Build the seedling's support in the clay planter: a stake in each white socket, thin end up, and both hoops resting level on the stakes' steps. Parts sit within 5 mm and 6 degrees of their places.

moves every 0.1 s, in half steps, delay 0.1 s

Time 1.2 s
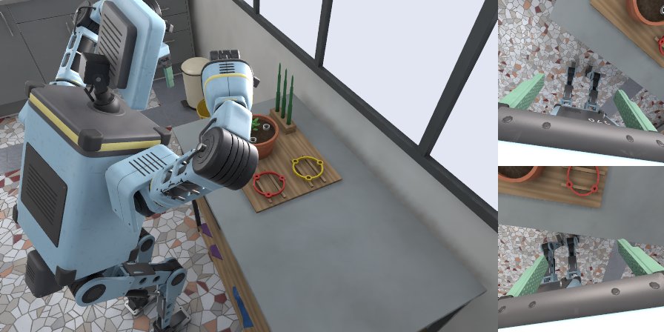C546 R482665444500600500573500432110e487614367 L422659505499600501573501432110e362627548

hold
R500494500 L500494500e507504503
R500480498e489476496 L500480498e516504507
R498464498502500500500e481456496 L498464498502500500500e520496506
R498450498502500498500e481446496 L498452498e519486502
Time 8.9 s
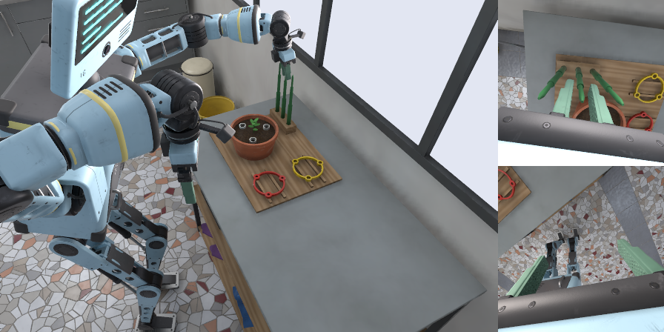C546 R466641379500600500508500400110e412585324 L532690554517598506532501405024e446640554

hold
L500500500
L500500500502500502476
hold
L500500500500500500500
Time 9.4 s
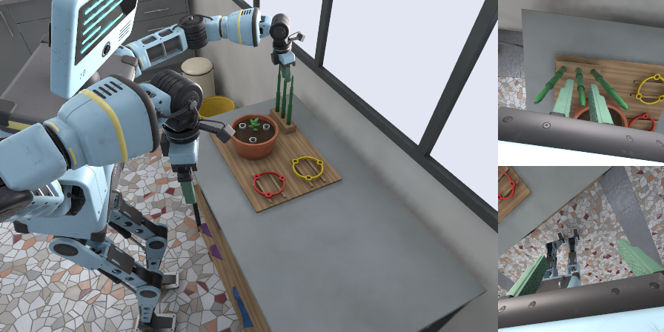C546 R466641379500600500508500400110e412585324 L532690554516598507532502405015e446640554

hold
hold
hold
L500480498
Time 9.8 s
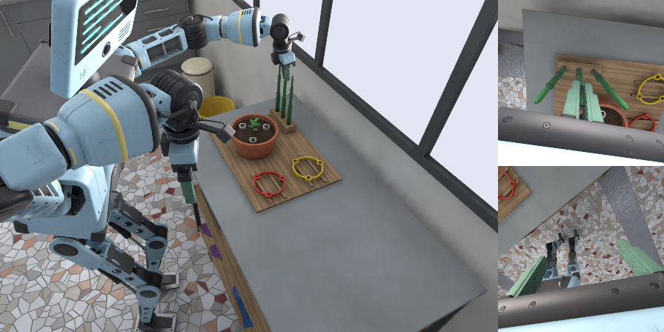C546 R466641379500600500508500400110e412585324 L532690554516598507532501405007e446640554

L500458498
L499440496e502468491
L498434490e500466490
L492430471e498464492
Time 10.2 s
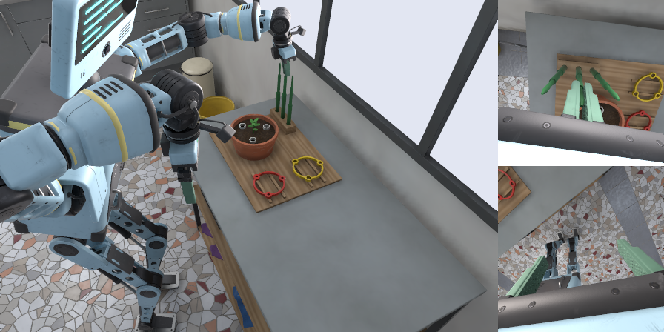C546 R466641379500600500508500400110e412585324 L532681553516598507532501405007e446635553

L485434446e497464494
L480434427
L475444415
L475454405
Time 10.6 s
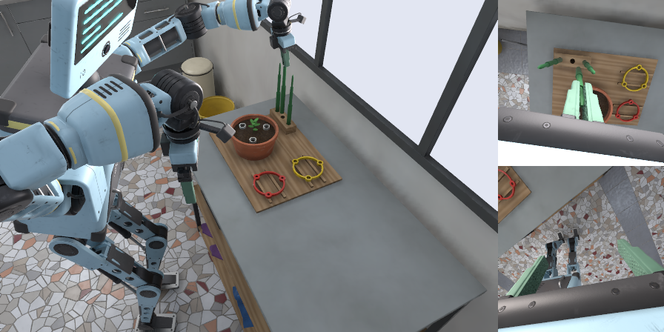C546 R466641379500600500508500400110e412585324 L529667541517598507532502405007e445628552

L472474399
L472490397
L470498398e509490484
L457502402e504486489
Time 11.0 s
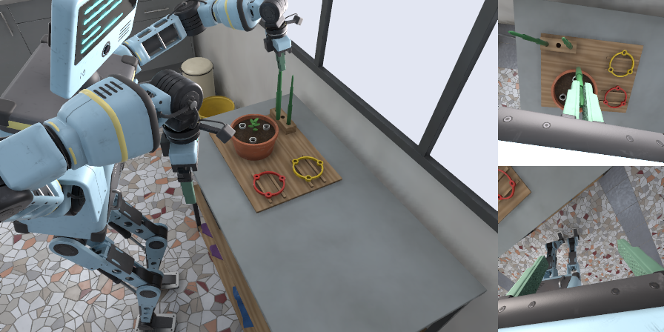C546 R466641379500600500508500400110e412585324 L523662519517598507532501405007e447625549

L441502414e496490501
L423500440e483496520
L416502465e474496532
L430500485
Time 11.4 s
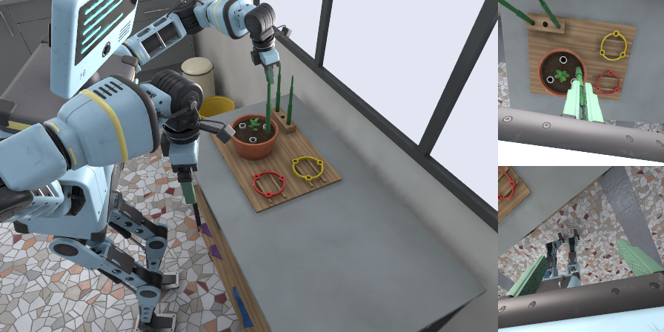C546 R466641379500600500508500400110e412585324 L509662503517598507532501405007e444623552

L450502493
L475498497
hold
L500500500500500502500
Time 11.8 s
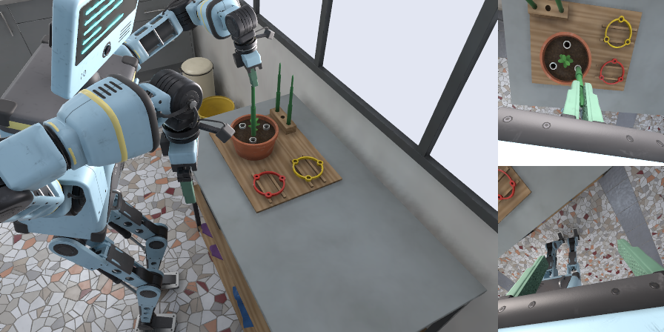C546 R466641379500600500508500400110e412585324 L500662501517598507532501405007e441624555

hold
L500502502
L498512502
L498526502
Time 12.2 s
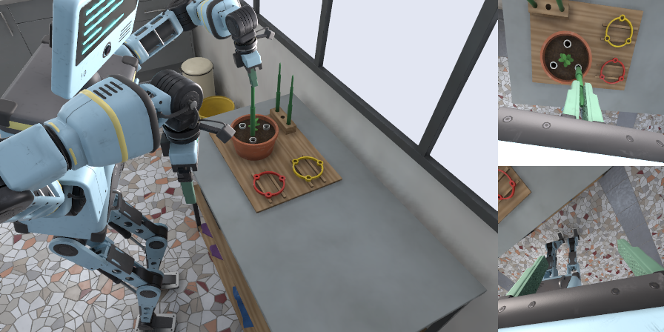C546 R466641379500600500508500400110e412585324 L500662501516598507532502405007e441624555

L498532502
L498532500
L500540500
L500550500
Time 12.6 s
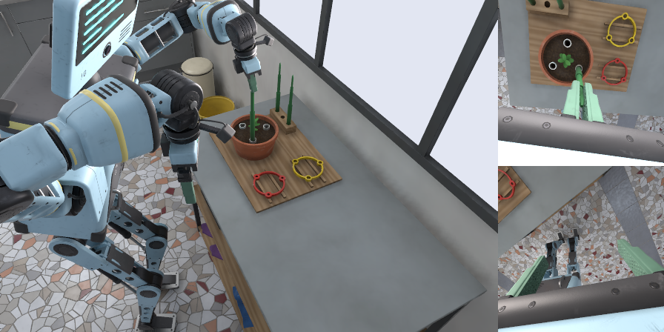C546 R466641379500600500508500400110e412585324 L500669501517598507532501405007e441628557

L498554502
L498550502e499518506
L500540500e500510502
L500526500
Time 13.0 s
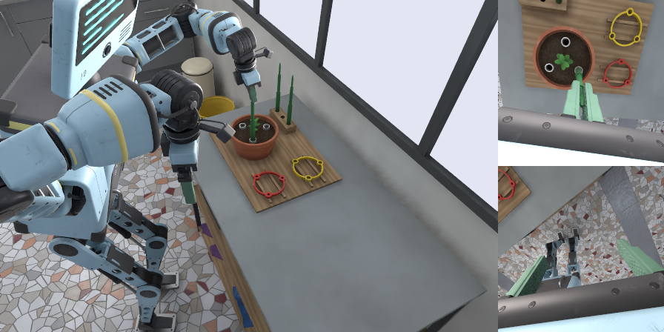C546 R466641379500600500508500400110e412585324 L500680502517598506532501405007e441632558

L500514500
hold
hold
L498502502500500500519
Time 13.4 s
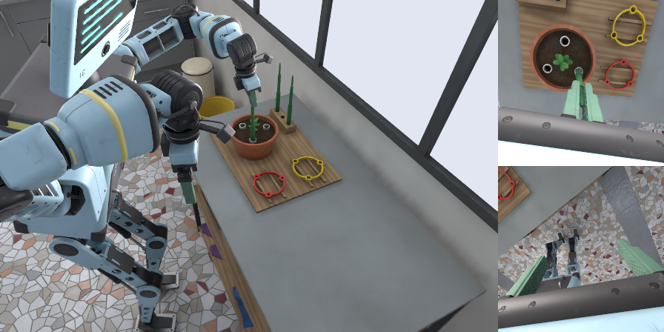C546 R466641379500600500508500400110e412585324 L500683502516598506532501405007e441633558

hold
L500500500
hold
hold
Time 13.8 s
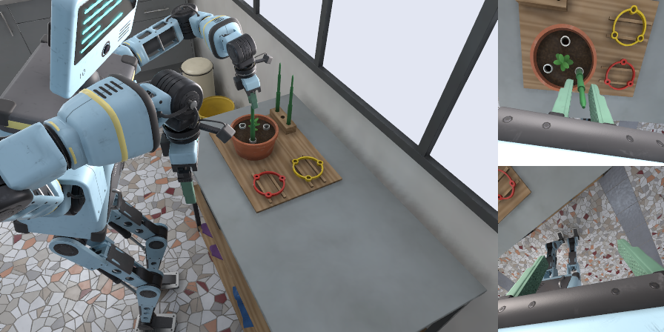C546 R466641379500600500508500400110e412585324 L499683502516598506532501405026e441633558

hold
hold
hold
L510486510500500500511
L520470521
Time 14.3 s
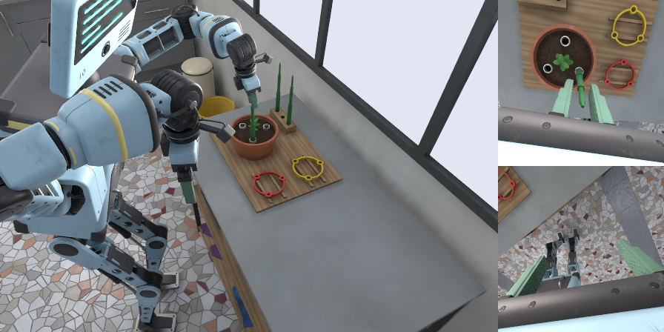C546 R466641379500600500508500400110e412585324 L500682503516598506532501405034e441632558

L531450535
L542438547
L554438559
L562450565
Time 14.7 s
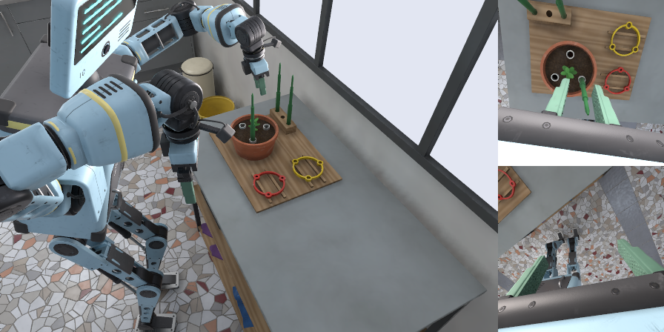C546 R466641379500600500508500400110e412585324 L508671510516598506532501405037e441630558

L567472573e511486484
L572490578
L572500580
L572506578500500498500
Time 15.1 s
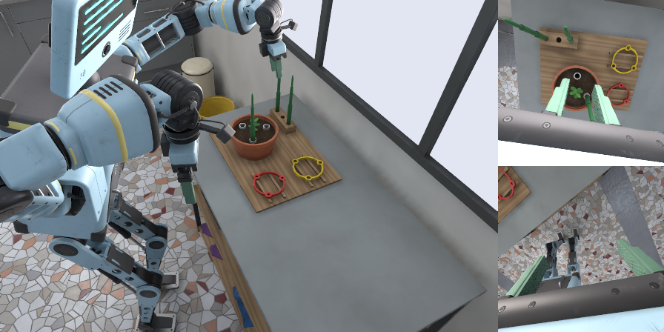C546 R466641379500600500508500400110e412585324 L524666529516599506532501405037e445628553

L567516573
L559528564
L539536541
L518536519
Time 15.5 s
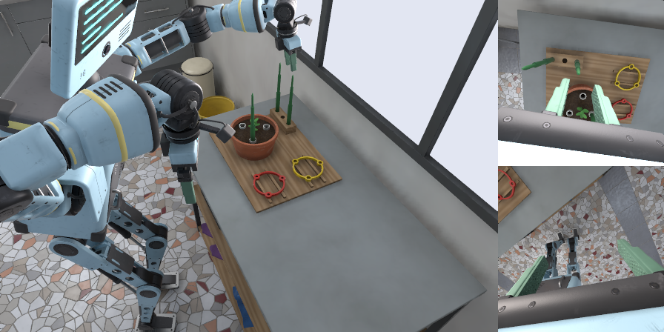C546 R466641379500600500508500400110e412585324 L536671542516599505532500405037e451631545

L507522507
L502508502
hold
hold
